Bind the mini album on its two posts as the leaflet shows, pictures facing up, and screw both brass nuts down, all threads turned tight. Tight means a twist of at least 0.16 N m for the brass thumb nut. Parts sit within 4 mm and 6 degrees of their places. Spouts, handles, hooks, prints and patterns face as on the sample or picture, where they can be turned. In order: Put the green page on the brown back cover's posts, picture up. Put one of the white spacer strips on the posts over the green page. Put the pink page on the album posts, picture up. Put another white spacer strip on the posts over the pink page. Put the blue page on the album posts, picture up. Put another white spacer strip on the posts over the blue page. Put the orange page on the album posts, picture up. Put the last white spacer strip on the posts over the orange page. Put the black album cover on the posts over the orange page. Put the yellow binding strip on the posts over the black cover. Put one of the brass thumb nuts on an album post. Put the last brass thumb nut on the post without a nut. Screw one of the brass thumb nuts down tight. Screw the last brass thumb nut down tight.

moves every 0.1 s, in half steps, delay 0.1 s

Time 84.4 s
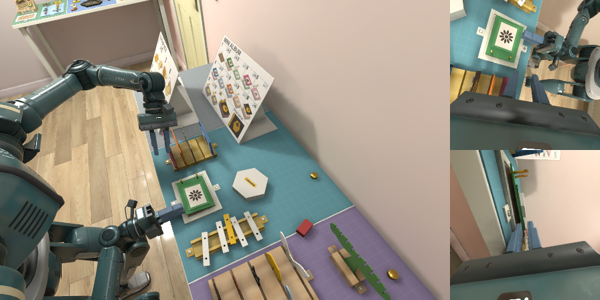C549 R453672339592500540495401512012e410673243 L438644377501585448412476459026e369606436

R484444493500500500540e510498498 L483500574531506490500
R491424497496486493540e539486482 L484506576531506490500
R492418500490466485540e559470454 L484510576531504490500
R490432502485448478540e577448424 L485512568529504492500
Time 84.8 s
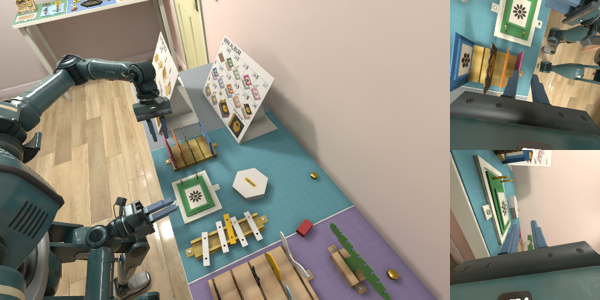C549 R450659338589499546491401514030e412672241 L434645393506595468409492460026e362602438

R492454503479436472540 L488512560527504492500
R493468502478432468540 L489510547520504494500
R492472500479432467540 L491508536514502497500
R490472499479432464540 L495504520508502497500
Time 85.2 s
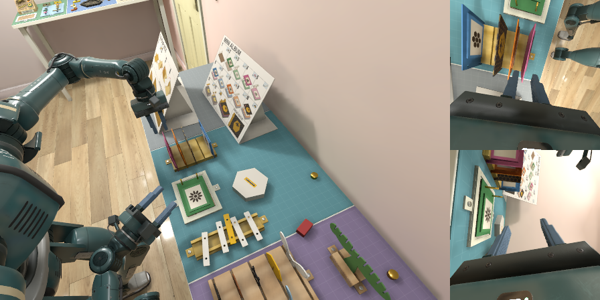C549 R448649339557493582464408517067e429657223 L431647405511598484408504462026e355601439

R490472496479434461536 L499502507
R494480495483450468500
R497490494489470479500
R497494497495480485500
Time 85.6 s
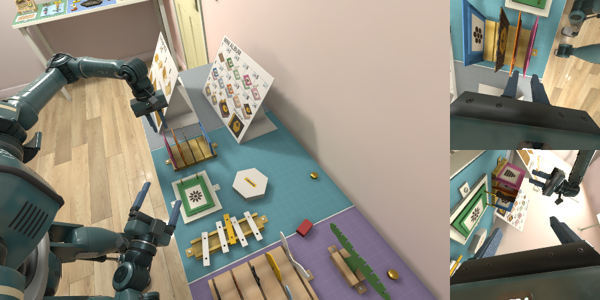C549 R447644338518496598437423508104e439638210 L431647406512598487407506463026e354601439

R496492499497482486500e487508493
R500494500495486487500e506490497
R504496498494486486500e538448500
R503496494494484486500
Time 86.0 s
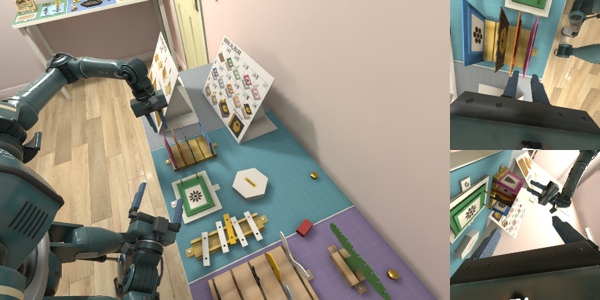C549 R446642338506498600429430503107e438637209 L431647406512598487407506463026e354601439

R501492493494482483500
R503490491495480476500e540420507
R504488490495478470500e531426507
R504488490493476469500e526430508
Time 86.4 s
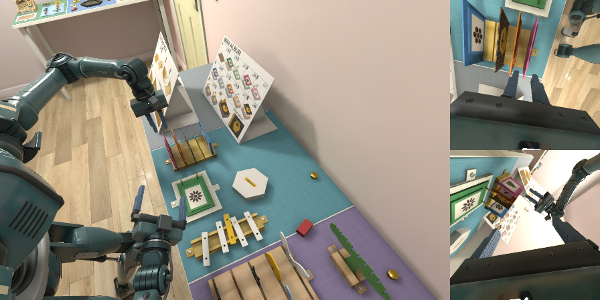C549 R447640336492502600419442495107e448620210 L431647406512598487407506463026e354601439

R508488488492472459500e522430509
R511488483491466445500
R516492477491464434500
R520496475492466430500
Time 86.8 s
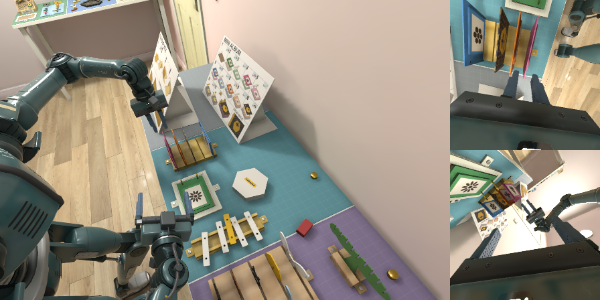C549 R448638333473514595407471478107e453604212 L431647406512598487407506463026e354601439

R523502475493468428500
R526508475493468425500
R527516474492468427500
R527522474491468428500
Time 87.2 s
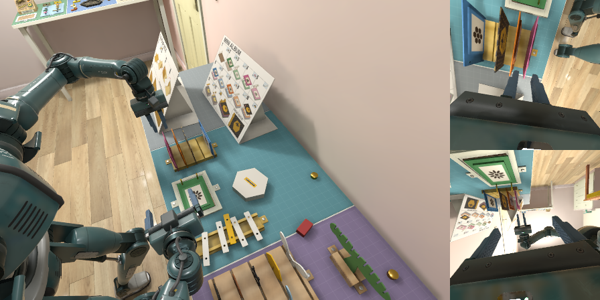C549 R453639328465536586412520456107e454592213 L431647406512598487407506463026e354601439

R526530472488468428500e497474503
R527534471482470428500e496482499
R527538471476472429500e499490501
R526540472472472430500e502488504
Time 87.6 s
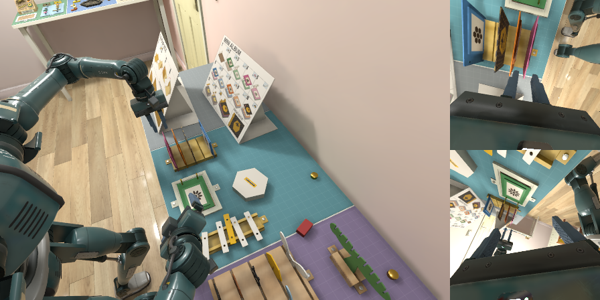C549 R459645322473563573445552435107e453586214 L431647406512598487407506463026e354601439

R526542472467476433500e506486514
R526542472461478433500e512490522
R526542472455480434500e520488535
R527542471453484437500e524478553
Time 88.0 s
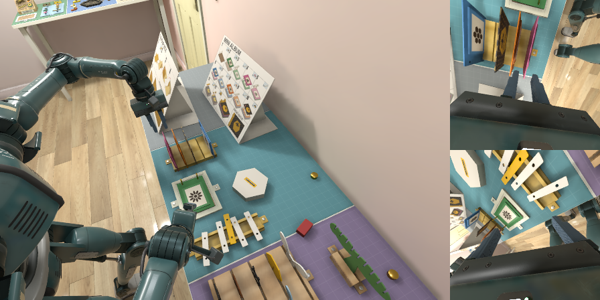C549 R464654316499586550485550415107e454584216 L431647406512598487407506463026e354601439

R527536471450488439500e529482568
R526532472448490441500e534490584
R522526477453492448500e531488592
R518518484463496460500e524494580
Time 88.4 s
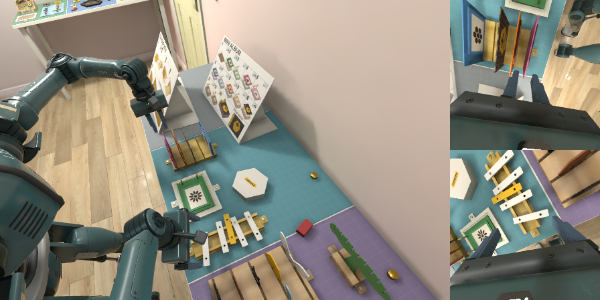C549 R470662310536592518509516402107e460581230 L431647406512598487407506463026e354601439

R511510488477498475500e514506552
R505506494490498488500e508508521
Re502504507
hold
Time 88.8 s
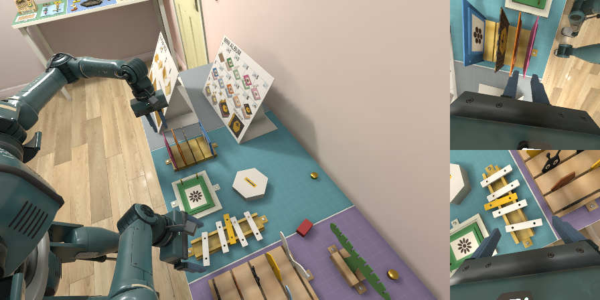C549 R472664308550586506512500401107e464581241 L431647406512598487407506463026e354601439

hold
hold
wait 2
R503514506499500501500 L499518501
R506528511 L499536501
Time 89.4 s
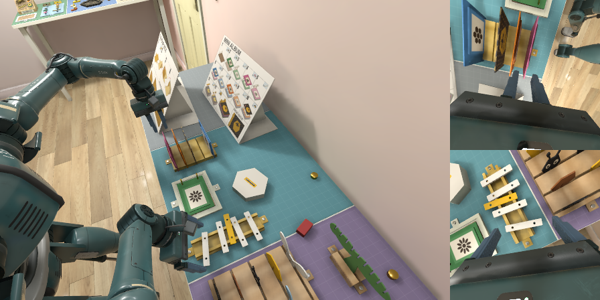C549 R472664308550586506512500401107e464581242 L431647406512598487407506463026e354601439

R509530511 L499542501
R510526507 L500538500
R509524503 L503538500500498500500
R506522503e504522501 L503538500
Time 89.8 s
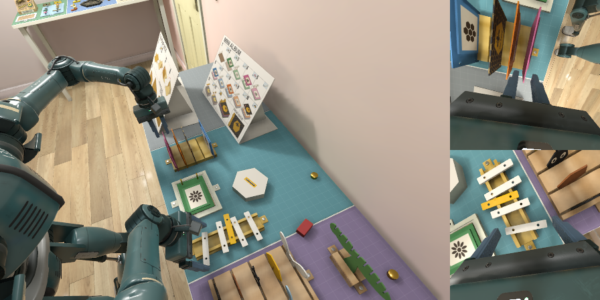C549 R473670310549587506512500401107e465584245 L431655407512598487407506463026e353603439

R504512501e503518497 L501534501
L501530501
L501518501
hold
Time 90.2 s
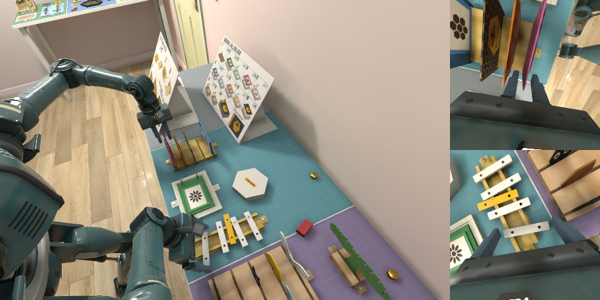C549 R474673310549587506512500401107e466588245 L431662407512598487408506462026e354606439

L500500500
R500500500500500500485 L500500500500500500474
hold
L500500500
